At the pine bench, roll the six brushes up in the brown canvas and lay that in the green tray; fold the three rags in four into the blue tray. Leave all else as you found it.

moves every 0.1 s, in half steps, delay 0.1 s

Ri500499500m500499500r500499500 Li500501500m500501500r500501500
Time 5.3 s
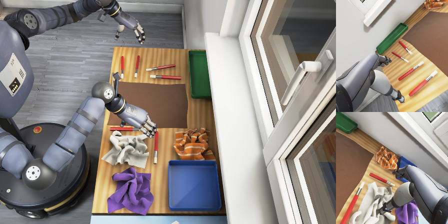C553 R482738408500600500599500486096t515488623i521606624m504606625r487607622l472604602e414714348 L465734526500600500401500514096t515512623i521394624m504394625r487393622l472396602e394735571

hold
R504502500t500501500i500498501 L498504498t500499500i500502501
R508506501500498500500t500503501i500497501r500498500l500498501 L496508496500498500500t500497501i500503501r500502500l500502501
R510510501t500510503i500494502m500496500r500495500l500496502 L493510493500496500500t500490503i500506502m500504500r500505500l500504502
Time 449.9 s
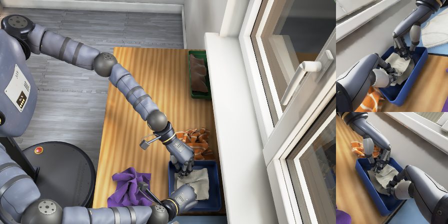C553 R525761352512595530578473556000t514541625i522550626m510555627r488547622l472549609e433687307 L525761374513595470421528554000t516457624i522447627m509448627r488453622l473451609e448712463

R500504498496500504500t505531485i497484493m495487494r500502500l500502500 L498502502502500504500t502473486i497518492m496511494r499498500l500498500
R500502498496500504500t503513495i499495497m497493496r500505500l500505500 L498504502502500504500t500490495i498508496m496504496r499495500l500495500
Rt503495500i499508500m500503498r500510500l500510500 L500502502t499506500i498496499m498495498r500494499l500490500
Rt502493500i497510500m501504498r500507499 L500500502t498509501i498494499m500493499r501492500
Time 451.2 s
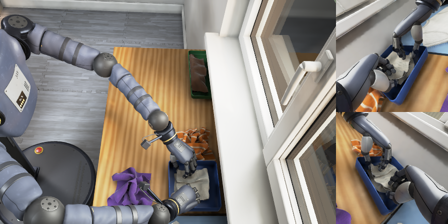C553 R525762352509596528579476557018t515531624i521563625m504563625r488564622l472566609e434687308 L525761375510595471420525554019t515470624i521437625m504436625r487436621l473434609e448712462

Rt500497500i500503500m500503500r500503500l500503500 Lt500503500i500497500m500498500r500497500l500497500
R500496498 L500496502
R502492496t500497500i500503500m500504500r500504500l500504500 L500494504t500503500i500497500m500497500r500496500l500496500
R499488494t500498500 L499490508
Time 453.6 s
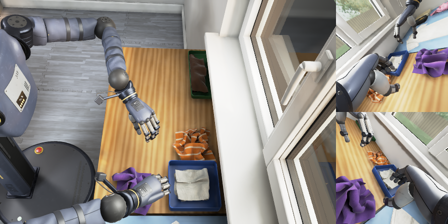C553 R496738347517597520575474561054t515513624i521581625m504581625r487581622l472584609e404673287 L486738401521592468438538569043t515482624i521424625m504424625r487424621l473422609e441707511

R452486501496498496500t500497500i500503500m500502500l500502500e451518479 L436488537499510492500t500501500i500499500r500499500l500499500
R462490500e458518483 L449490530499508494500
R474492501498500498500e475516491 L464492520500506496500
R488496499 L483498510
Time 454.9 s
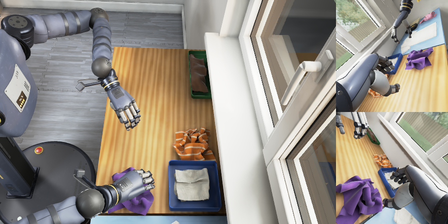C553 R485733349521596519571471565060t515509624i521584625m504584625r487584622l472587609e392678282 L471734410525591466447542573045t515483624i521423625m504423625r487423621l473420609e433707524

R505484526509492489500
R505478530510492485500
R507476529510490483500
R509472529512492481500
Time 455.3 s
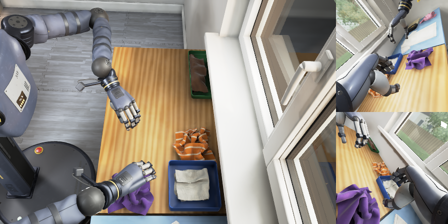C553 R486729355529592527563460567060t515509624i521584625m504584625r487584622l472587609e393679282 L471734410525591466447542573045t515483624i521423625m504423625r487423621l473420609e433707524

R513468529512494479500
R515466527512496477500
R517464524511498475500e506512501
R520464518511502475500e506510501
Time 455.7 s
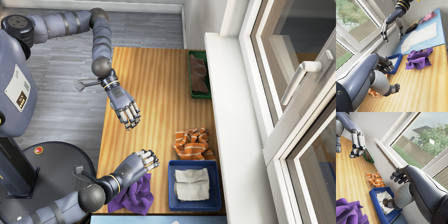C553 R490722361542583536552445565060t515509624i521584625m504584625r487584622l472587609e394682282 L471734410525591466447542573045t515483624i521423625m504423625r487423621l473420609e433707524

R523466510509508475500e502512500
R524470501505512475500e502516500
R526474495504514477500
R525480489500518482500e504518500
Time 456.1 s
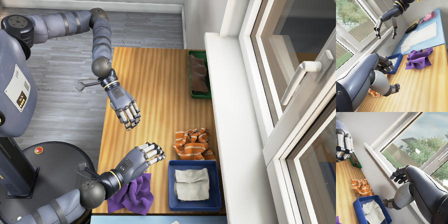C553 R496714363559571537545432558060t515509624i521584625m504584625r487584622l472587609e395684282 L471734410525591466447542573045t515483624i521423625m504423625r487423621l473420609e433707524

R524490481496520486500e502518500 Le500502500
R523500475491522491500e500520500 Le500498500
R519512472487524495500e498518500
R511522471484522502500e498516500
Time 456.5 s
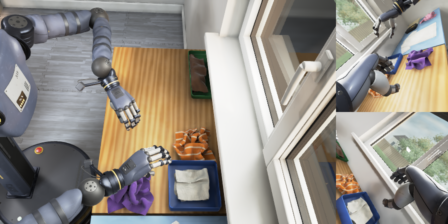C553 R502713358570567524548431554060t515509624i521584625m504584625r487584622l472587609e395688282 L471734410525591466447542573045t515483624i521423625m504423625r487423621l473420609e433707524

R505530469481518508500e496518500
R497540470477514513500e496520500
R489546473476510517500e496518500
R479550478474504521500e496516500
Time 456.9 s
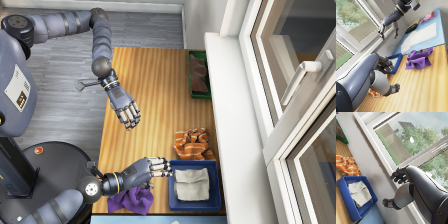C553 R502721350567574504559443557060t515509624i521584625m504584625r487584622l472587609e395692282 L471735410525591466447542573045t515483624i521423625m504423625r487423621l473420609e433707524

R472552485475498525500e496514500
R465552490475492525500e494518501
R457550495477488527500e492516499
R452548499479482526500e492512499
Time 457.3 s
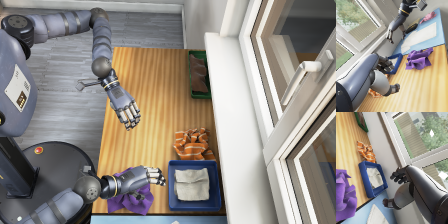C553 R494733346553585490566467567060t515509624i521584625m504584625r487584622l472587609e393696282 L471734410525591466447542573045t515483624i521423625m504423625r487423621l473420609e433707524

R450542505483478524500e492510499
R449536510485474524500e494514501
R449530512486472522500e494514501
R449524512490472519500e494510501
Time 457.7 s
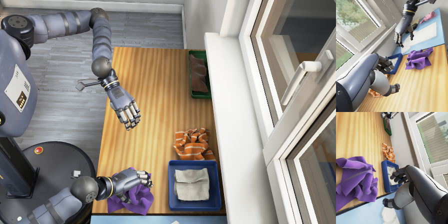C553 R483742348538591487557488581060t515509624i521584625m504584625r487584622l472587609e392699282 L471734410525591466447542573045t515483624i521423625m504423625r487423621l473420609e433707524

R453518513494472517500e494506499
R457514513496472515500e496506500
R461510512497474512500e496508500
R465508512499478510500e496506500
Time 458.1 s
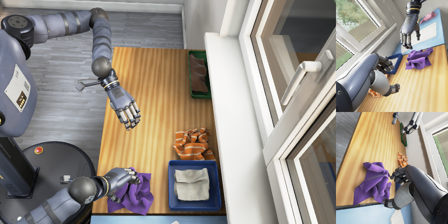C553 R472746350530595489539498592060t515509624i521584625m504584625r487584622l472587609e390700282 L471734410525591466447542573045t515483624i521423625m504423625r487423621l473420609e433707524

R471506509499482508500e498502500
R477502507501484506500e496506500
R485500506500488504500e498506500
R490502503500494504500
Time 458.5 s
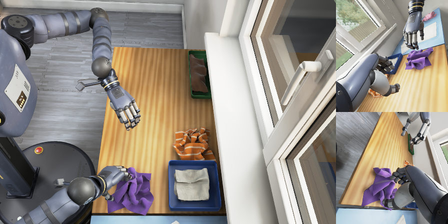C553 R466747353526596493526500597060t515509624i521584625m504584625r487584622l472587609e389702282 L471734410525591466447542573045t515483624i521423625m504423625r487423621l473420609e433707524

R496500502
R498500500500500500500
hold
R500500500
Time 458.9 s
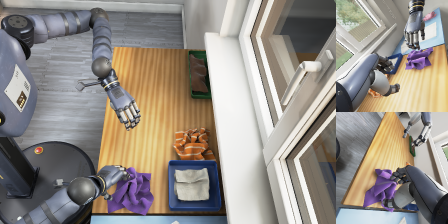C553 R465747353525597493524500597060t515509624i521584625m504584625r487584622l472587609e389702282 L471735410525591466447542573045t515483624i521423625m504423625r487423621l473420609e433707524

hold
R500504500 L499502506498500498500
R500512500502502502500t500501500i500499500m500499500r500499500l500499500 L493506513
R500522498503504506500 L489512525496498496500
R500532498503504508500t500502500i500498500 L484518538491496495500
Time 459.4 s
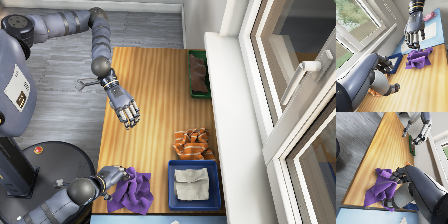C553 R465748353525597494525500597060t515509624i521584625m504584625r487584622l472587609e389702282 L470735411525590465447543573045t515483624i521423625m504423625r487423621l473420609e431708526

R500538498503504508500t500505500i500498500r500499500l500499500 L481524548489496493500
R500538498503504506500t500501500 L478524555489496491500
R500534498502504504500m500499500 L478524555491496493500
R500530500502502504500t500499500 L478526555491496493500m500501500
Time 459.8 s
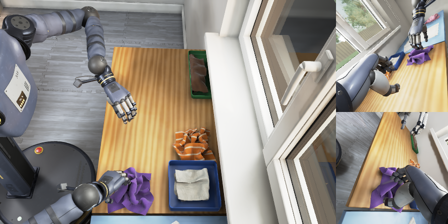C553 R465756352519598495528499596055t515513624i521582625m504583625r488583622l472585609e389704282 L466740421531586459447551568045t515483624i521423625m504423625r487423621l473420609e419713536

R500526500 L478526555489496491500
R500522500 L478526555489496491500
R500520500 L478526555489496491500
R500518500 L478526555489496491500i500501500l500501500
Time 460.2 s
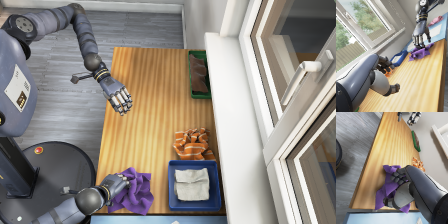C553 R465762352517598496529498596056t515512624i521582625m504582625r488583622l472585609e390707283 L462745433538580454449560562045t515483624i521423625m504424625r487423621l473420609e401716545

R500516500 L477526547491498493500
R500510500 L476526535493498495500
R500506500 L473526527493498495500
L464528518493498495500
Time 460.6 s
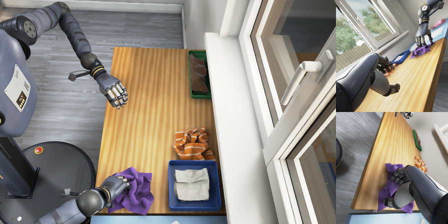C553 R465765352517598496529498596056t515512624i521582625m504582625r488583622l472585609e390708283 L457750443543574449452567557045t515483624i521424625m504424625r487423621l473421609e383720549

L457528513493496495500
L455528511491496493500
L455530509493496493500
L455530509493498495500
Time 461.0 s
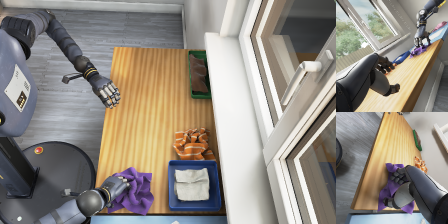C553 R465766352517598496529498596056t515512624i521582625m504582625r488583622l472585609e390708283 L448755446548569446454572551045t515483624i521424625m504424625r487423621l473421609e364729545

L456528507494498497500e408530454
L458526503496496496500e416526451
L461524494498496496500
L464522488498496498500
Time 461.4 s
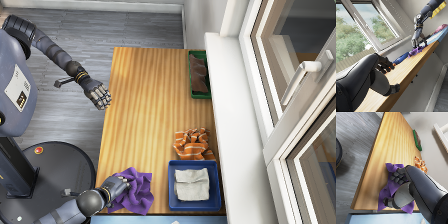C553 R465766352517598496529498596056t515512624i521582625m504582625r488583622l472585609e390708283 L439761448552565444456576547045t515483624i521424625m504424625r487423621l473421609e343736535

L466520486500494500500
L468516483
L472514485500496500500
L481510490
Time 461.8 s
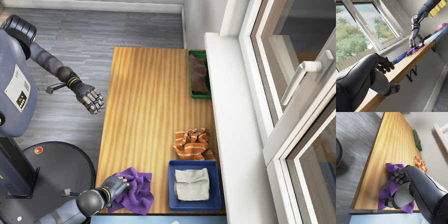C553 R465766352517598496529498596056t515512624i521582625m504582625r488583622l472585609e390708283 L431766445554564446455577545045t515483624i521424625m504424625r487423621l473421609e332738527

L489506493
hold
hold
hold
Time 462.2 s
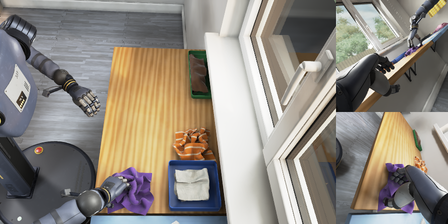C553 R465766352517598496529498596056t515512624i521582625m504582625r488583622l472585609e390708283 L428767443555564446454577545045t515483624i521424625m504424625r487423621l473421609e328738524

R500502500
R500504500502502500500
R500506498
R500508498
R500508504500502502500
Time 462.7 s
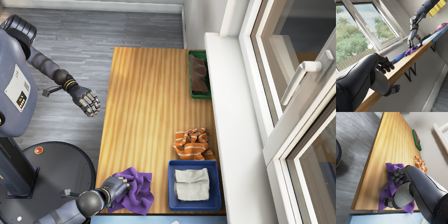C553 R465766352518598497530498595055t515512624i521582625m504582625r488583622l472585609e389708283 L428767443555564446454577545045t515483624i521424625m504424625r487423621l473421609e328738524

R499508512502506502500
R499506524502510500500
R496506535500514500500
R494506541500516500500t503503501
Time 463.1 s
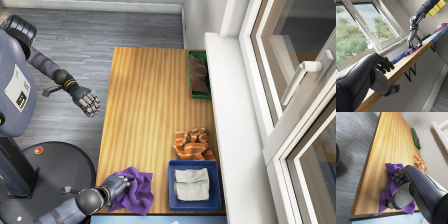C553 R465766355517598496534497594058t513509624i521581625m504582625r488583622l472585609e390709284 L428767443555564446454577545045t515483624i521424625m504424625r487423621l473421609e328738524

R494506541502516502500t504504501
R496506539502518502500i500501501
R496506541502518500500t504503501
R494508541502516500500t503506500i500497500m500499500r500493500l500494500
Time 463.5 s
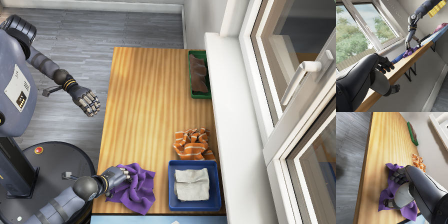C553 R464766363516598494546498589058t513509625i521581625m504582625r488583622l472585609e393713286 L428767443555564446454577545045t515483624i521424625m504424625r487423621l473421609e328738524

R494508541500516500500t503511499i500494499m500498500
R494508541500518502500t503517498i500491499m500496500
R496506541502518502500t503515498i500492499m500495499r500496500l500496500
R496506541502518500500t502508499m500495500r500495500l500494500
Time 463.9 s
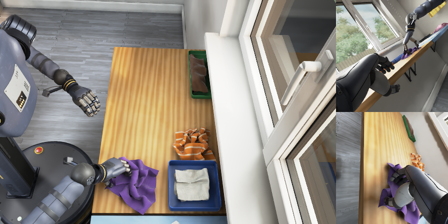C553 R463766371515598492557498582045t513517624i521575625m504580625r488577622l472579609e397720290 L428767443555564446454577545045t515483624i521424625m504424625r487423621l473421609e328738524

R496506541500518500500t501501500m500495500r500494500l500493500
R494506541500520500500t501498501i500500501r500494500l501494500
R494506541500522500500t501497501
R494508541500522500500m500499501r500497500l500497500
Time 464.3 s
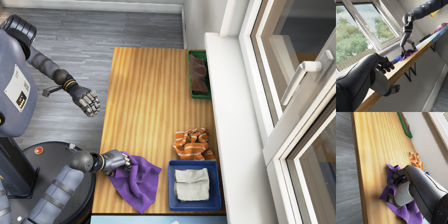C553 R463767380514598490568497573033t514524623i521569624m504574625r488570622l472572609e402728296 L428767443555564446454577545045t515483624i521424625m504424625r487423621l473421609e328738524

R494508541500524500500m500499501r500498500
R494508541500524502500r500498500l500498500
R494508541500522502500m500499500
R494510541500522500500m500499500r500499500
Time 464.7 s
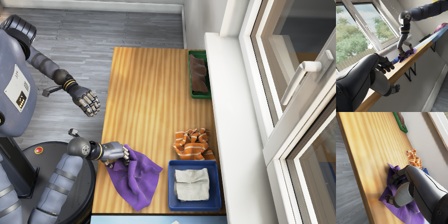C553 R462766388513598488580497561034t512521624i520568625m504572625r488567622l472569609e407737306 L428767443555564446454577545045t515483624i521424625m504424625r487423621l473421609e328738524

R493510543500524500500l500499500
R495510543500524502500t503500501
R494510541500524502500i501501501r500499500
R494510541500524502500
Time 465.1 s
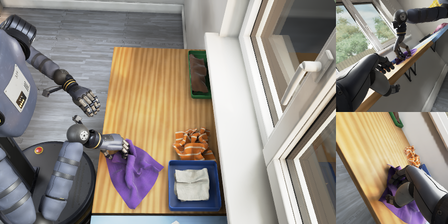C553 R461766397510598486589497546034t512521624i520568625m504571625r488566622l472568609e412745319 L428767443555564446454577545045t515483624i521424625m504424625r487423621l473421609e328738524

R494510541500522502500m500499500l500499500
R494510541500522500500i501501501r500499500
R494510539498522500500t504501500m500499500l500498500
R492510537498522502500m500499500r500499500
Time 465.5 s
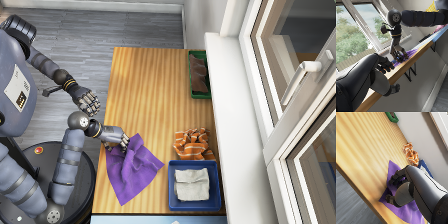C553 R460766405508599485595497530033t511521624i521567625m504571625r488565622l472567609e416751332 L428767443555564446454577545045t515483624i521424625m504424625r487423621l473421609e328738524

R492510535500520502500t503501500i500501500r500499500
R492510533500520502500t502501500m500499500
R493510531500520502500
R494510533498520500500
